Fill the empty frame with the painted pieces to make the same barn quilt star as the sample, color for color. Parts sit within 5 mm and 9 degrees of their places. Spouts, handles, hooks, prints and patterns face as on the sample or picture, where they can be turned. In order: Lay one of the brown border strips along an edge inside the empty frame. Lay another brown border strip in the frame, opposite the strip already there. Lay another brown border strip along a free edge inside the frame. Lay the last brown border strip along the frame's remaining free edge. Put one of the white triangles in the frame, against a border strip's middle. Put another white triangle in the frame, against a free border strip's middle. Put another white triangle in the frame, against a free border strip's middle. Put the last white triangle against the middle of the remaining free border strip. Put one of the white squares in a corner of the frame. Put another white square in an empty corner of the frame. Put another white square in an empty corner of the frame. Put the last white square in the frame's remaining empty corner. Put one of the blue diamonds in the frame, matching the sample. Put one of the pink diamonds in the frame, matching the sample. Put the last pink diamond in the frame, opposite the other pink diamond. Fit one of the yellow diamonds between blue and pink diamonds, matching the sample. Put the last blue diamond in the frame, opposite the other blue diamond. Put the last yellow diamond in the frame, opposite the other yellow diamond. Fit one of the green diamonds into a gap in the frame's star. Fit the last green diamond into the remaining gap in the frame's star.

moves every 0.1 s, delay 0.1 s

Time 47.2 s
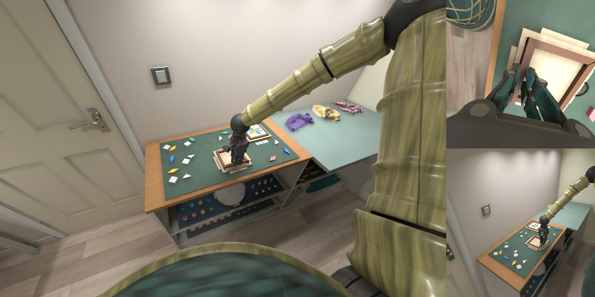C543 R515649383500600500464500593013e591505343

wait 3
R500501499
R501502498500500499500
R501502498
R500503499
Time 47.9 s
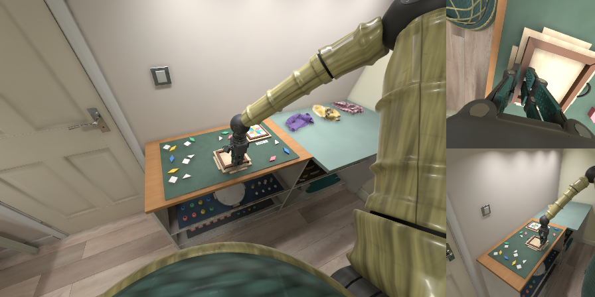C543 R516649382501600500464500593013e590505343

R499504500
R499503502500500502500
R498502502499500503500
R499502501
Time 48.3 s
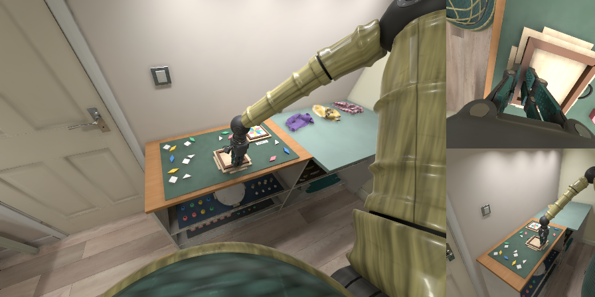C543 R516651383499600500464500593013e590506344

R500502500
R501501500
R501501500501500499500
R500502500501500498500
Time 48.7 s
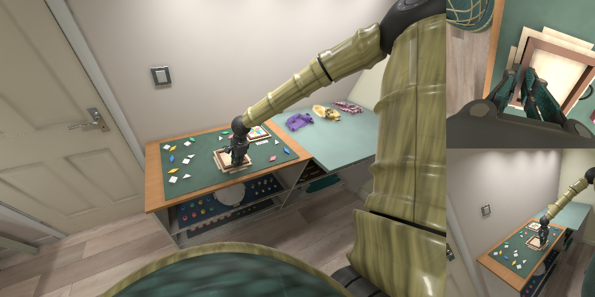C543 R516652383498600499464500593013e592508344

R499502499501500497500
R499502498e497500501
Re502502501
hold
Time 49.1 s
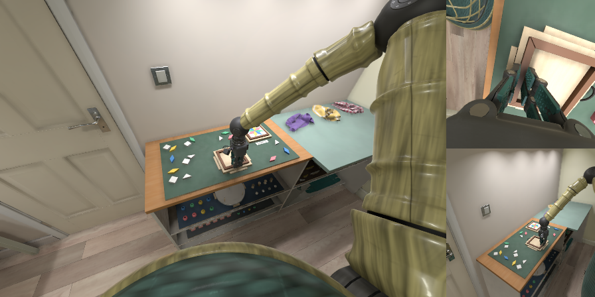C543 R516652383501600500464500593013e589507345

R500500500500500500510
R499500499500500500508
hold
hold
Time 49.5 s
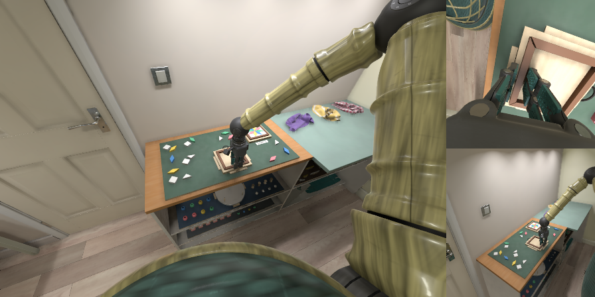C543 R516653382501600500464500593022e589507345

hold
hold
R500496500500500500517
R499491500
R494487498
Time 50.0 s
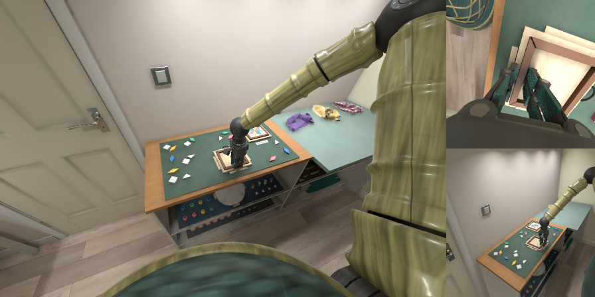C543 R516652382501600500464500593028e589507344

R486486496
R470489493
R455494490
R444498487e456498510
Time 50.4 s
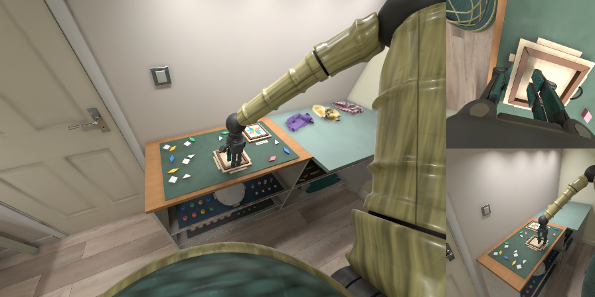C543 R509647381501600501464500593038e585503343

R438499485
R435499483500500501500
R434499483e447502507
R434500484
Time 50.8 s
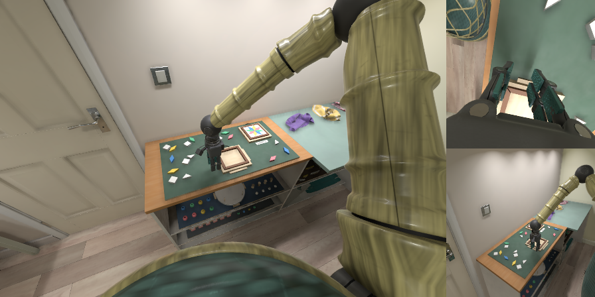C543 R483646374501600500464500593038e562502347

R438500485
R446502487
R457504489e468509503
R473506494e481509504
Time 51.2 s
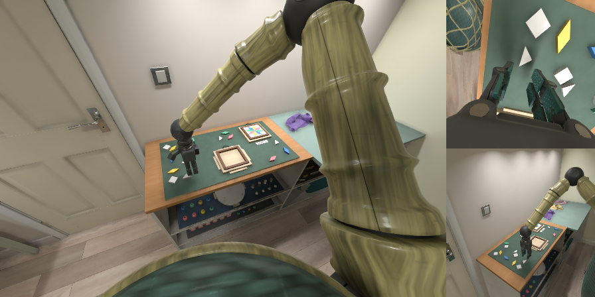C543 R456647368501600500464500593038e540504348

R488507498e490506502
R496506499e495504502
R499505499500501501500e499502501
Re500500501
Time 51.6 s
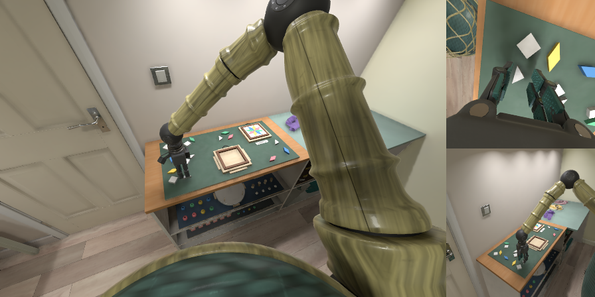C543 R449649366501600500464500593038e533507350

hold
hold
hold
hold
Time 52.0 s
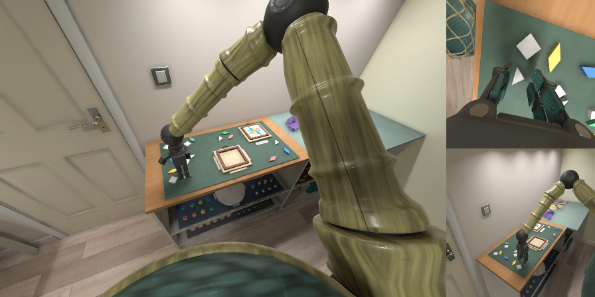C543 R449650366500600500465500594038e533507350

R500504500500500500496
R500508500
R499511500
R499511500
R500509500
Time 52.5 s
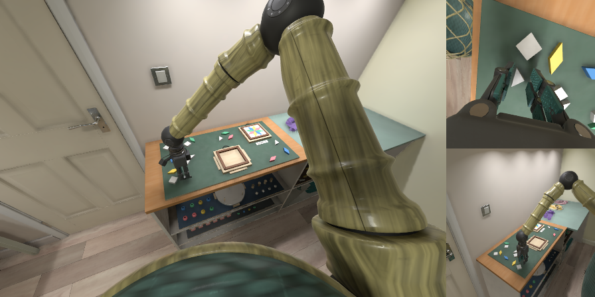C543 R448653366500600500465500594034e532509350

R500506500500499500500
hold
hold
R500500499500500500484
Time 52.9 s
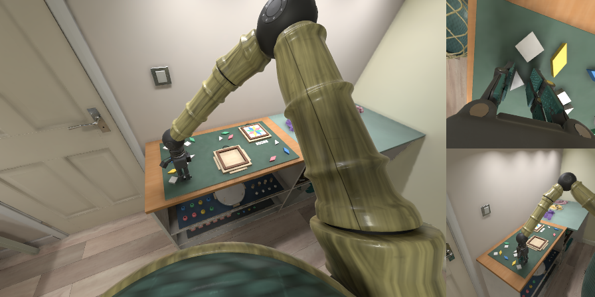C543 R448656366500600500464500593034e530510351

hold
R500500500
hold
hold
hold
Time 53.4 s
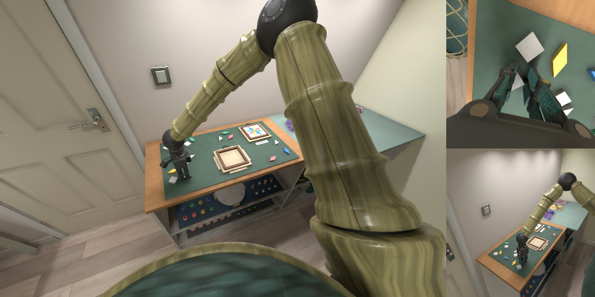C543 R448656366500600500464500593023e530510351

R500495500
R500489500
R501482500
R503479500
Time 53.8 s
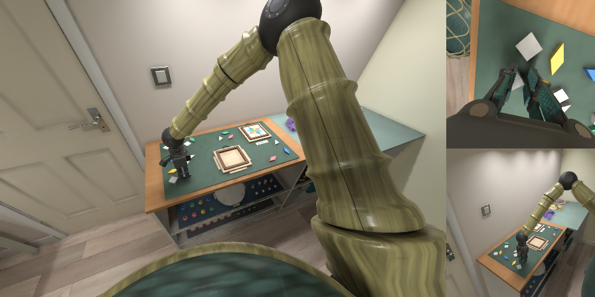C543 R449653366500600500464500593023e531509351

R512481504498500499500
R523484509497500499500
R538491514495500499500e543505507
R550497517494500498500e551510509
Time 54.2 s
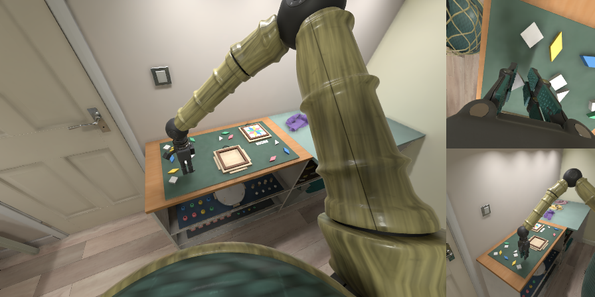C543 R456645369501600497464503593023e540505349

R557501520493500497500e553513509
R560501521493500496500e552513506
R560500521492500496500
R560500521492500497500
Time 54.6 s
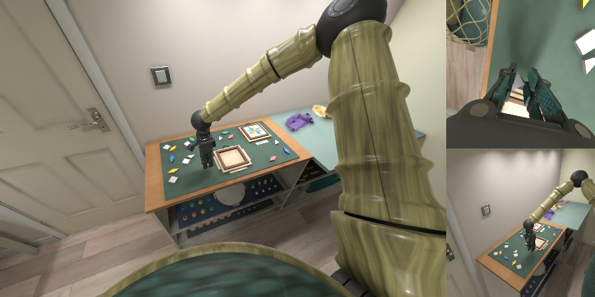C543 R481645377505599487465514592023e563510353

R558500521493499497500
R554501519494499497500e537512498
R542503515495500497500e527512500
R529506510497500497500e515509501
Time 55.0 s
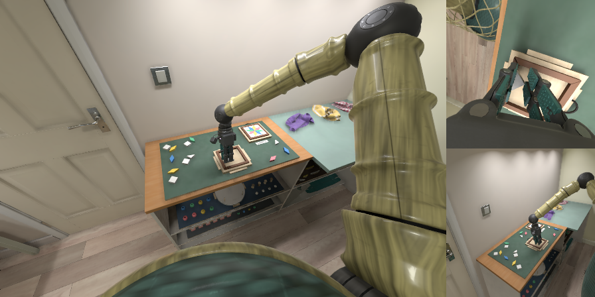C543 R505645386508597477465525590023e583515352

R515507506499500498500e505506502
R505507502e500504502
R500506500
R499505500
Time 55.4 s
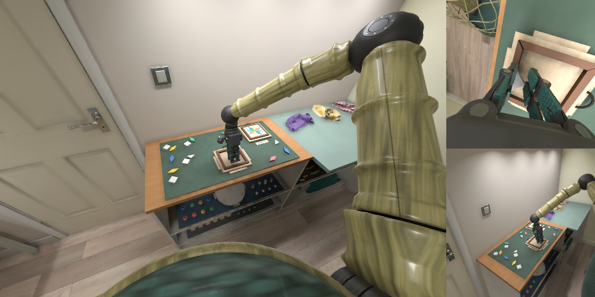C543 R511648388510596475465527590023e588519353

hold
hold
hold
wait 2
R499500499499500500500
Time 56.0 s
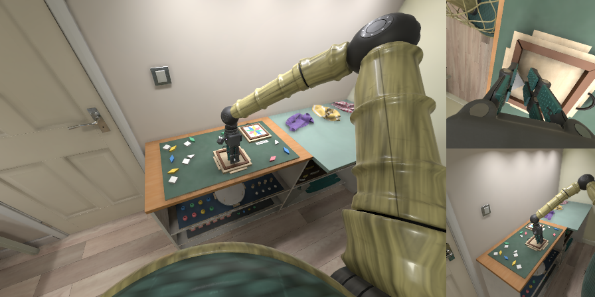C543 R511649388510596475465527590023e587519353

R499501499
R499502500500499500500
R499504500
R499505499
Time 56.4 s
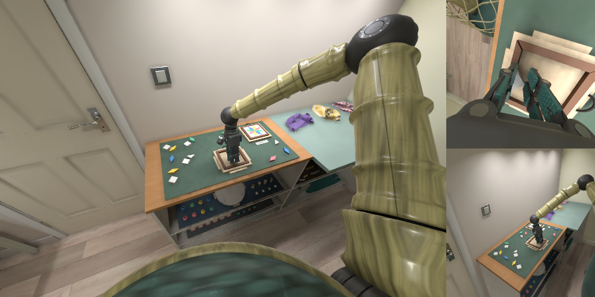C543 R511650388510596474465528589023e587520354

R500505499
R501504499
R500503499
R500501499
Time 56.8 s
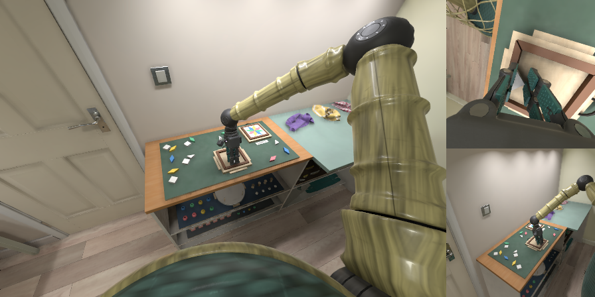C543 R511652388510596474465528589023e586521354

hold
R500500500500500500510
R500500500500500500504
hold
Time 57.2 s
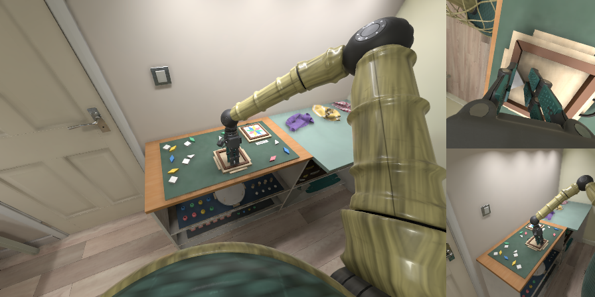C543 R511652388510596474465528589026e586521355

hold
hold
R501500497
R501500496
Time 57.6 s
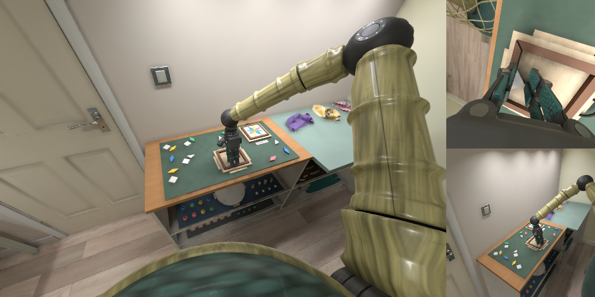C543 R511652388510596474465528589027e586521354

hold
hold
R499500501
hold
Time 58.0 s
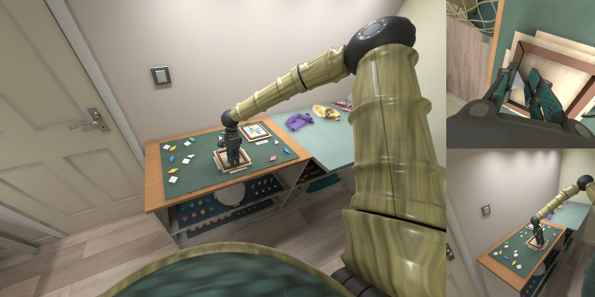C543 R511652387510596474465528589027e586520354

hold
R500495500500500500511
R499491501
R493487502501501500500
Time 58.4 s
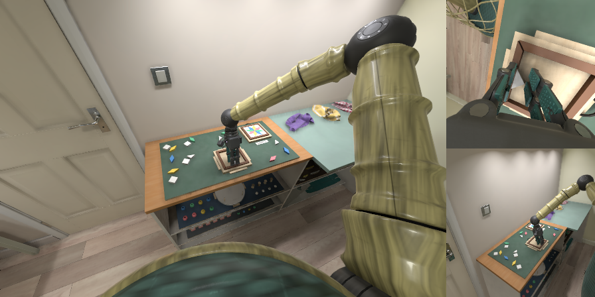C543 R511651387510596474464528589033e586520354

R484486503502501500500
R469490508504502501500e481495503
R454494512507503502500e469498507
R442498515508504502500
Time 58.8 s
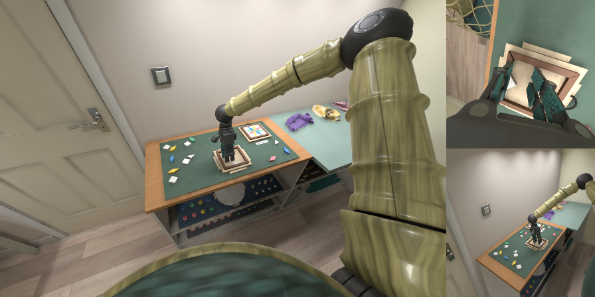C543 R501646390508597479467523591038e582517354

R435499517509504503500
R433500517510504503500e448500506
R436500517510504503500
R443501515508504504500
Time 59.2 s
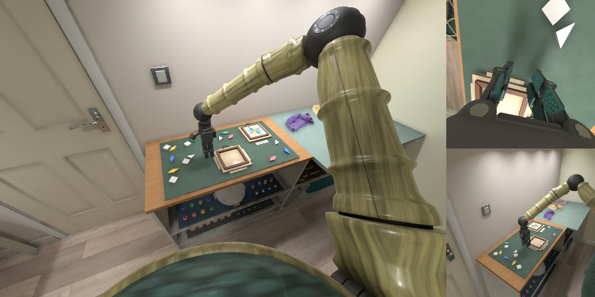C543 R474646397504600491472510595038e561517357

R454504512507503503500
R471507507505502502500
R486507503
R496506502501501501500
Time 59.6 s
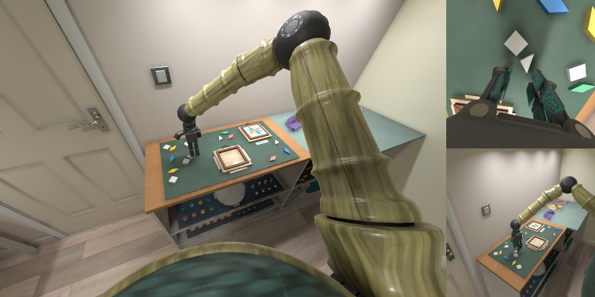C543 R457648401501600499475501597038e544518358

R500505501
hold
hold
hold
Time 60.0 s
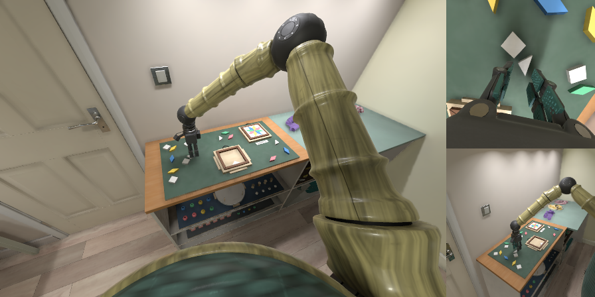C543 R456650402500600500476500597038e542519358

hold
hold
R498501504502500501486
R497502509505500501500e498500500
R497504511505500501500e495501500
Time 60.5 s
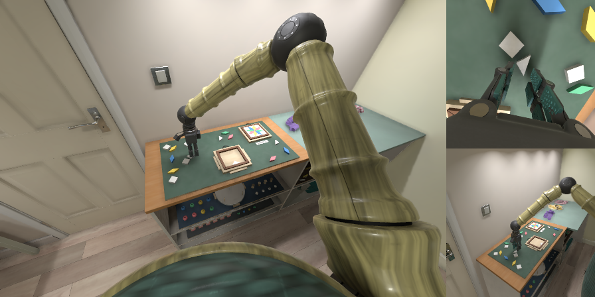C543 R455650403499600502476498597025e542519358

R496506510505500501500e494501500
R498507506e495501500
R499506501
R500505500
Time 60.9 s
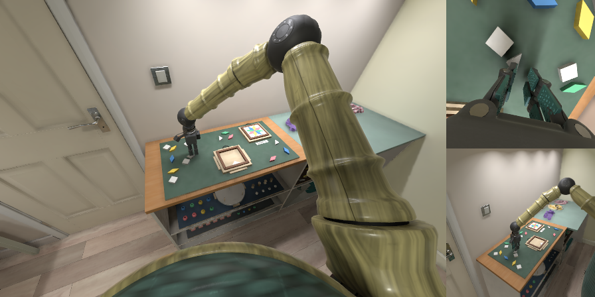C543 R454653406498600507476492597024e540520358

R501504500
hold
R500501500
R499500502
